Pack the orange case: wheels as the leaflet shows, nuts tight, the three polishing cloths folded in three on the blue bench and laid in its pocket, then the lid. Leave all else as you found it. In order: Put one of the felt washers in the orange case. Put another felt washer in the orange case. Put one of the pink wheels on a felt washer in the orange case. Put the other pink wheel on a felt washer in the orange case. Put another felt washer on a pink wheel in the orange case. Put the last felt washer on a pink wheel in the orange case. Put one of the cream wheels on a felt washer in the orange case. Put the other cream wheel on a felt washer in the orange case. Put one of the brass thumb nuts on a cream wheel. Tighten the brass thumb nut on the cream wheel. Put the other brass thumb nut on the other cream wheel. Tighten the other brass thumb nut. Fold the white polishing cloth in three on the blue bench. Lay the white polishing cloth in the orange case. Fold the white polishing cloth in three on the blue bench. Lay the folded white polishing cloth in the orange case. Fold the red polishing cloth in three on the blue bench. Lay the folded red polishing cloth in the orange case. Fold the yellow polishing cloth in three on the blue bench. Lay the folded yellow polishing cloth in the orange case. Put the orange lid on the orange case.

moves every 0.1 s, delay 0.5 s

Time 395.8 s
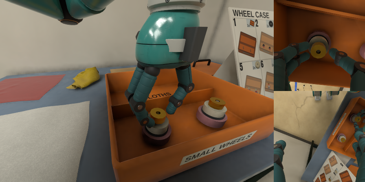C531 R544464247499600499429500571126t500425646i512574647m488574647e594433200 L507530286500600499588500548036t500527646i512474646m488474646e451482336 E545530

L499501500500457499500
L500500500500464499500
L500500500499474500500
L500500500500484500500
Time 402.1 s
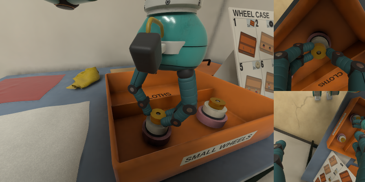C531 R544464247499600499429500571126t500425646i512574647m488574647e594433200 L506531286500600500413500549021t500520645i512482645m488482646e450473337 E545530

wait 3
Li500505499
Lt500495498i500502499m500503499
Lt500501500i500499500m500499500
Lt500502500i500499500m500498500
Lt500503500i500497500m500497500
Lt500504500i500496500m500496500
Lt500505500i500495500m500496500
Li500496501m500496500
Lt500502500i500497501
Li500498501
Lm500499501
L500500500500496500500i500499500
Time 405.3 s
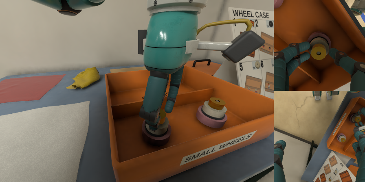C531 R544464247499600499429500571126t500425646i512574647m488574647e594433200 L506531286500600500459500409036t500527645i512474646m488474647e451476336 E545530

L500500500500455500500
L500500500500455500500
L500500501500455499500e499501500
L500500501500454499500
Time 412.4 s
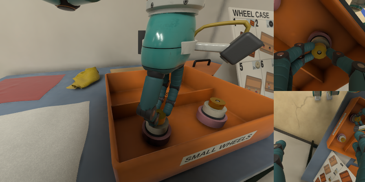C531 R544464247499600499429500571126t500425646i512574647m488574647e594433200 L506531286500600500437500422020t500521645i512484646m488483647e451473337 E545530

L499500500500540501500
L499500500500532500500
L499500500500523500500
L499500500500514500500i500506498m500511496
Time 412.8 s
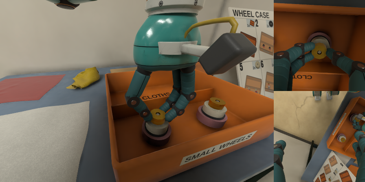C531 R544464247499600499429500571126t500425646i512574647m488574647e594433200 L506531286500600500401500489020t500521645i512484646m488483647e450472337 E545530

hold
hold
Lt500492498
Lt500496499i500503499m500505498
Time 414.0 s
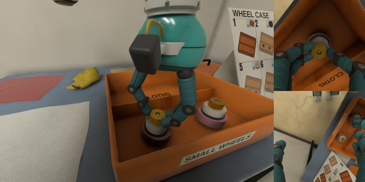C531 R544464247499600499429500571126t500425646i512574647m488574647e594433200 L506531287500600500413501549024t500523645i512482646m488481647e450471337 E545530

hold
Li500499501
hold
L500500500500496500500
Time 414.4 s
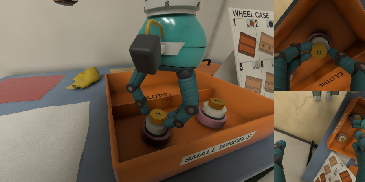C531 R544464247499600499429500571126t500425646i512574647m488574647e594433200 L506531287500600500413500549034t500526645i512476646m488475647e450471337 E545530

L500500500500489500500
L500500500500480500500
L500500500500470500500
L500500500500462500500
L500500499500458500500
L500500499500455499500
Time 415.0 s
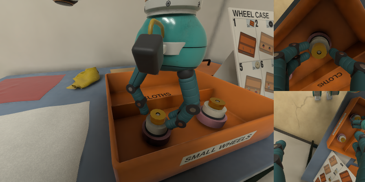C531 R544464247499600499429500571126t500425646i512574647m488574647e594433200 L506531287500600500409500542036t500527646i512474647m488474647e450471337 E545530

L500500500500454499500e500500500
L500500500500455500500
L500500500500455500500
L500500499499454499500
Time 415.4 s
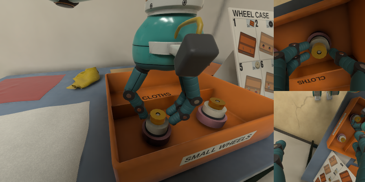C531 R544464247499600499429500571126t500425646i512574647m488574647e594433200 L506531286500600500401500489036t500527646i512474647m488474647e451472337 E545530

L500500500500454499500
L500500500500455500500
L501500500500455499500
L501500500500454499500e500501500
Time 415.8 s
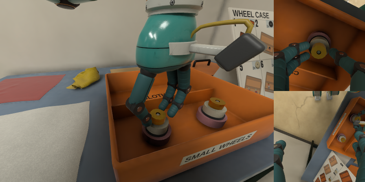C531 R544464247499600499429500571126t500425646i512574647m488574647e594433200 L506531286500600500424500435036t500527646i512474647m488474647e451472337 E545530

L500500500499455499500
L500500500499455500500
L500500500500454500500
L501500500500454500500
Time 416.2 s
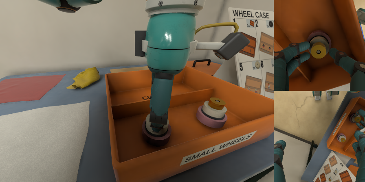C531 R544464247499600499429500571126t500425646i512574647m488574647e594433200 L506531286500600500483500401036t500527646i512474647m488474647e451474337 E545530

L500500501500455499500
L500500501500455499500
L500500501500454500500e500500500
L500500500500454500500
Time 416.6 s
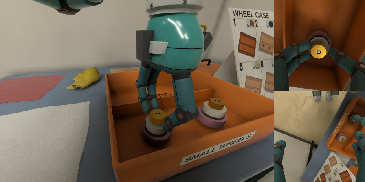C531 R544464247499600499429500571126t500425646i512574647m488574647e594433200 L506531286500600500557500418036t500527646i512474647m488474647e451476336 E545530

L500500500500455499500
L500501500500455499500
L499500500499454500500
L500500500499454500500
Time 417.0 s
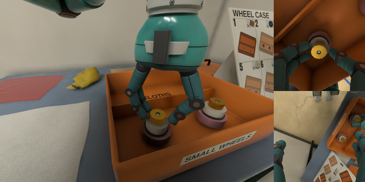C531 R544464247499600499429500571126t500425646i512574647m488574647e594433200 L506531286500600500594500465036t500527646i512474647m488474647e450477336 E545530

L500500500500455500500
L500500500500455499500
L499500501500454499500e499501500
L499500501500454500500
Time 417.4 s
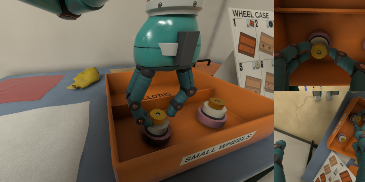C531 R544464247499600499429500571126t500425646i512574647m488574647e594433200 L506531287500600500594500533036t500527646i512474647m488474647e450479336 E545530

L500500500500455500500
L500500499500457499500
L499500500500460499500
L499500500499468500500
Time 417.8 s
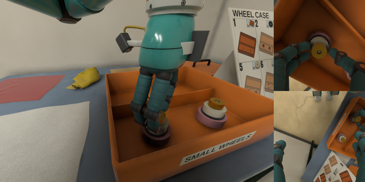C531 R544464247499600499429500571126t500425646i512574647m488574647e594433200 L506531287500600500544500590036t500527646i512474647m488474647e450481336 E545530

L500500500499477500500
L500500500500487500500
hold
L500500500500499500500
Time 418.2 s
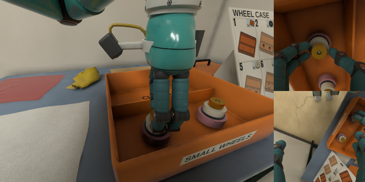C531 R544464247499600499429500571126t500425646i512574647m488574647e594433200 L506531287500600500488500599036t500527646i512474647m488474647e450482336 E545530

hold
Lt500498500i500502500m500502500
Lt500490500i500510500m500510500
Lt500497499i500502499m500502499
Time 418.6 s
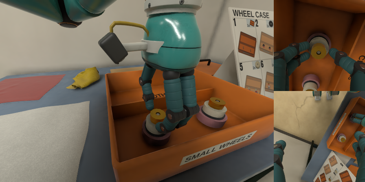C531 R544464247499600499429500571126t500425646i512574647m488574647e594433200 L506531287500600500459500591036t500527646i512474647m488474647e450483335 E545530

Lt500493498i500505499m500505499
Lt500494500i500506500m500506500
Lt500496500i500504500m500504500
Lt500502500i500504500m500499500
Lt500497499i500502499m500503499
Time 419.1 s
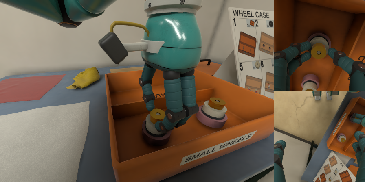C531 R544464247499600499429500571126t500425646i512574647m488574647e594433200 L506531287500600500459500591025t500521646i512479647m488479647e450483335 E545530

Lt500492497i500504498m500506498
Lt500489497i500506498m500509498
Lt500491497i500505498m500507498
hold
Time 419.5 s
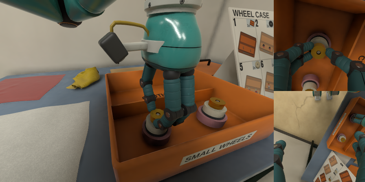C531 R544464247499600499429500571126t500425646i512574647m488574647e594433200 L506531287500600500459500591022t500520645i512482647m488480647e450483335 E545530

hold
L500500500500507500500
L500500500500515500500
L500500500500525500500i500505498
L501500499500533500500t500491497i500506498m500507498
L501500499501540501500m500508498
L501500499501544501500t500490497
L501500499500545500500t500489496i500507498m500509497e500493501
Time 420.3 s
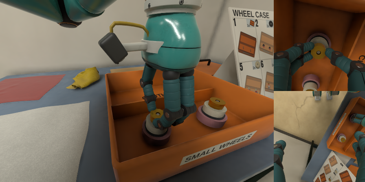C531 R544464247499600499429500571126t500425646i512574647m488574647e594433200 L506531287500600500466500594020t500519645i512483646m488481647e450483335 E545530

L501500499500546500500
L501500499500546501500
L501500499500546501500
L501500499500545500500
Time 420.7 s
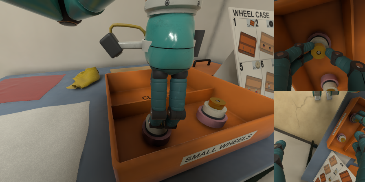C531 R544464247499600499429500571126t500425646i512574647m488574647e594433200 L506531287500600500509500600020t500519645i512483646m488481647e450482336 E545530

L501500499500546500500
L501500499500546501500
L500500499500545501500
L500500499500545500500
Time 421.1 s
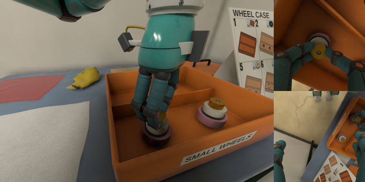C531 R544464247499600499429500571126t500425646i512574647m488574647e595433200 L506531287500600500570500571020t500519645i512483646m488482646e451480336 E545530

L500500499500546500500
L500500499500546500500
L500500499501545500500
L500500499501545501500
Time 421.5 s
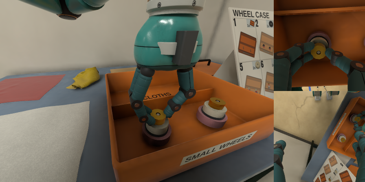C531 R544464247499600499429500571126t500425646i512574647m488574647e595433200 L506531287500600500600500501020t500519645i512483646m488481647e451478336 E545530

L500500499500546501500e501493501
L500500499500546500500
L499500500500546500500
L500500500500545501500
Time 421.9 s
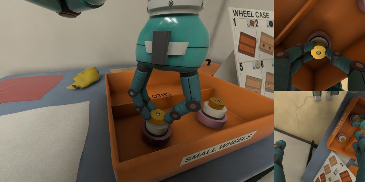C531 R544464247499600499429500571126t500425646i512574647m488574647e594433200 L506531286500600500578500438020t500519645i512483646m488481647e451477336 E545530

L500500500501545501500
L500500500501546500500
L500500500500546500500
L500500500500546501500
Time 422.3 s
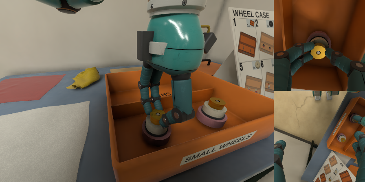C531 R544464247499600499429500571126t500425646i512574647m488574647e594433200 L506531286500600500520500402020t500519645i512483646m488481647e451475337 E545530

L500500500500543501500
L499500501500533500500
L500500501500491500500
L500500501i500503499
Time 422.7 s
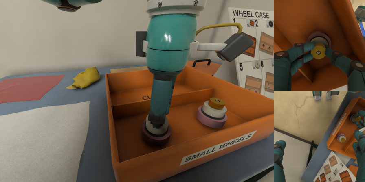C531 R544464247499600499429500571126t500425646i512574647m488574647e594433200 L506531286500600500453500412020t500519645i512483646m488481647e451474337 E545530

hold
hold
hold
Lt500493498i500501500m500508498
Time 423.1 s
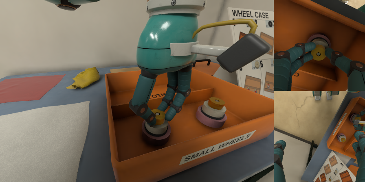C530 R548466247499600499429500570126t500425646i512574647m488574647e600435200 L511533285500600500417500444018t500519645i512485646m488481647e456475336 E545530

Lt500498500m500502500
Lt500501500i500499500m500499500
Lt500502500i500498500m500498500
Lt500503500i500496500m500497500
Lt500505500i500494500m500496500
Lt500507500i500490500m500496500
L500500500500500500500t500505500
Li500495501
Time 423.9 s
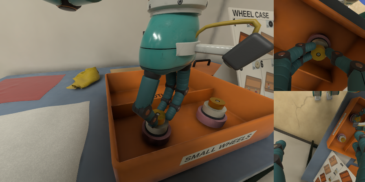C530 R544464247499600499429500571126t500425646i512574647m488574647e594433200 L506531285500600500426500433021t500520646i512485646m488479647e452474337 E545530

hold
hold
hold
L500500500500499500500
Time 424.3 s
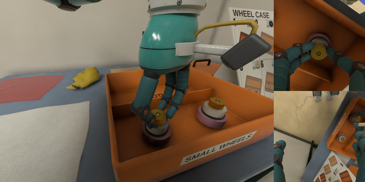C531 R544464247499600499429500571126t500425646i512574647m488574647e594433200 L506531286500600500427500432032t500526646i512478646m488475647e451474337 E545530

L500500500500497500500
L500500500500494500500
L499500501500491500500
L499501501500488500500
L499501501500486500500
L499500501500486500500
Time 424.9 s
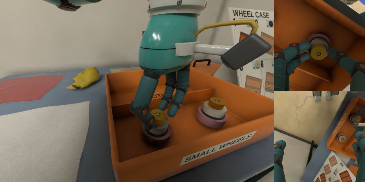C531 R544464247499600499429500571126t500425646i512574647m488574647e594433200 L506531286500600500427500432036t500527646i512474647m488474647e451474337 E545530

L499500501500487500500
L499500500500488500500
L500500500500490499500
L500500500500493499500
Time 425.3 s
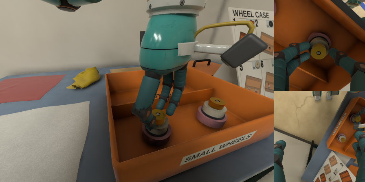C531 R544464247499600499429500571126t500425646i512574647m488574647e594433200 L506531286500600500439500421036t500527646i512474647m488474647e451474337 E545530

hold
hold
Lt500495500i500505500m500506500
hold
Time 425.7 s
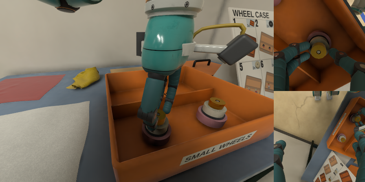C531 R544464247499600499429500571126t500425646i512574647m488574647e594433200 L506531286499600500453500412036t500527646i512474647m488474647e451474337 E545530

Lt500495500i500505500m500506500
Lt500495500i500505500m500506500
Lt500495500i500505500m500506500
Lt500495500i500501500m500506500
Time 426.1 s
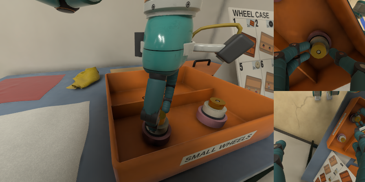C531 R544464247499600499429500571126t500425646i512574647m488574647e594433200 L506531286500600500459500409036t500527646i512474647m488474647e450475337 E545530

Lt500499499i500502499m500502499
Lt500485494i500512495m500512495
Lt500474487i500522491m500520490
Lt500475488i500521492m500519491
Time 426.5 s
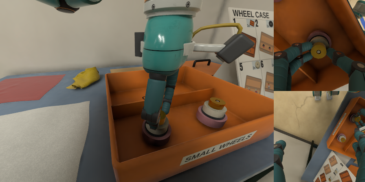C531 R544464247499600499429500571126t500425646i512574647m488574647e594433200 L506531286500600500459500409023t500521646i512479647m488481647e450475337 E545530

hold
Lt500475488i500521492m500519492
Lt500472486i500523491m500522491
Lt500469483i500526489m500524489
Lt500468482i500527488m500525488
hold
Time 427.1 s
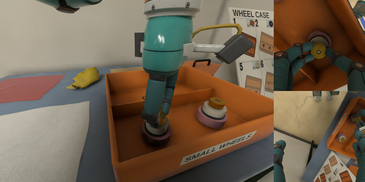C531 R544464247499600499429500571126t500425646i512574647m488574647e594433200 L506532286500600500459500409018t500518645i512481646m488484646e450475337 E545530

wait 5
L500499500500502501500
L500499500500505501500
L500500500500506500500
L500500500500507500500
L500500500500507500500
L500500500500507500500
L500500500500508500500
L500500500500508500500
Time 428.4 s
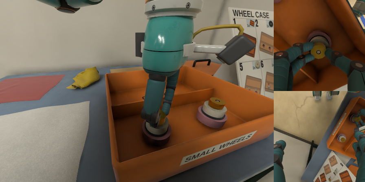C531 R544464247499600499429500571126t500425646i512574647m488574647e594433200 L506532286500600500454500411018t500518645i512482646m488485646e450475337 E545530

L501500500500506500500
L501500500500504500500
L501500500500503500500
L500500500500503500500
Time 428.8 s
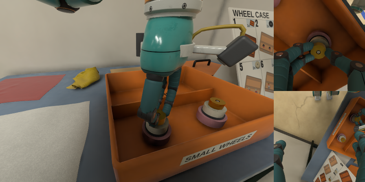C531 R544464247499600499429500571126t500425646i512574647m488574647e594433200 L506532286500600500447500415017t500518645i512482646m488485646e450475337 E545530

L500500500500503500500
L501500500500503500500
L501500500500503501500
L501500500500504500500
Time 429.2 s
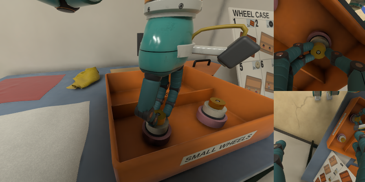C531 R544464247499600499429500571126t500425646i512574647m488574647e595433200 L506532286500600500440500420017t500518645i512482646m488485646e450474337 E545530

L501500500500504500500
L501500500500503500500
L501500500500503500500
L501500500500504500500
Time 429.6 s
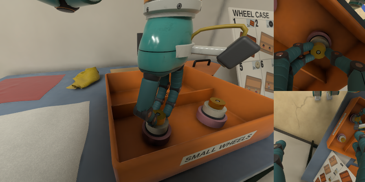C531 R543464247499600499429500571126t500425646i512574647m488574647e594433200 L505532286500600501438501422017t500518645i512482646m488485646e451474337 E545530

L501500500500504500500
L501500500500504500500
hold
L501500500500504500500
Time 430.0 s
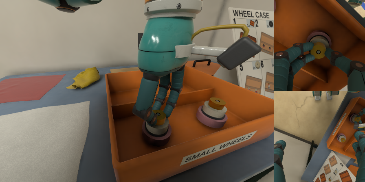C531 R544464247499600499429500571126t500425646i512574647m488574647e595433200 L505532286500600501435500424017t500518645i512482646m488485646e451474337 E545530

hold
L501500500499504500500
L501500500499504500500
L501500500500504500500
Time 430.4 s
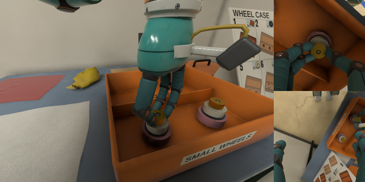C531 R544464247499600499429500571126t500425646i512574647m488574647e595433200 L505532286500600501433501426017t500518645i512482646m488485646e451474337 E545530

L501500499500504500500
L502500499500504500500
L502500499500504500500
L502500499500505500500m500523489
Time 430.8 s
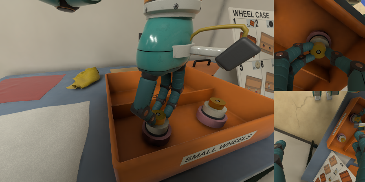C531 R544464247499600499429500571126t500425646i512574647m488574647e595433200 L505532287500600500430500429017t500518645i512482646m488486646e450474337 E545530

hold
L502500499500504500500
L501500500500500500500
hold
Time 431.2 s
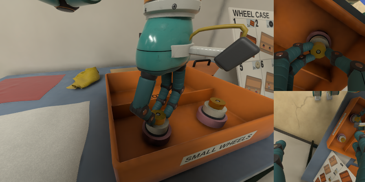C531 R543464247499600499429500571126t500425646i512574647m488574647e595433200 L505532287500600500428500431017t500518645i512481646m488486646e450474337 E545530

hold
hold
hold
Lt500481492i500516494m500513495
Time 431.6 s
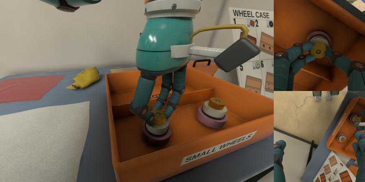C531 R544464247499600499429500571126t500425646i512574647m488574647e595433200 L505532287499600501426500432017t500518645i512481646m488486646e451474337 E545530

Lt500498500i500502500m500501500
Lt500501500i500499500m500499500
Lt500502500i500498500m500497500
Lt500503500i500497500m500496500
Lt500506500i500493500m500489500
Lt500513500i500489500m500483500
Lt500510500i500492500m500484500
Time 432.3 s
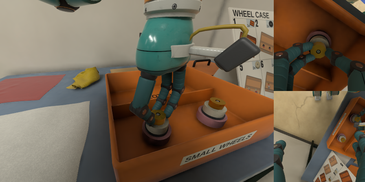C531 R544464247499600499429500571126t500425646i512574647m488574647e595433200 L505532287500600501428500431019t500519645i512480647m488485646e450474337 E545530

L499500500t500506500m500492500
Lt500501500m500499500
hold
hold
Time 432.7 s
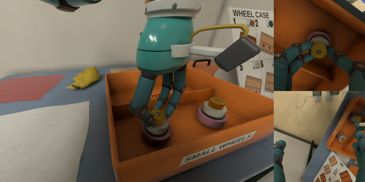C531 R544464247499600499429500571126t500425646i512574647m488574647e595433200 L506532287500600501427500432030t500524645i512476647m488479646e451474337 E545530

hold
hold
L500498500
L500495500
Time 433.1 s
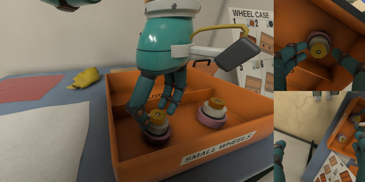C531 R544464247499600499429500571126t500425646i512574647m488574647e594433200 L505532287500600501427500432046t500532646i512469647m488469646e450474337 E545530

L501490500
L501484500
L501478500
L501474501
L503472502
L506473505
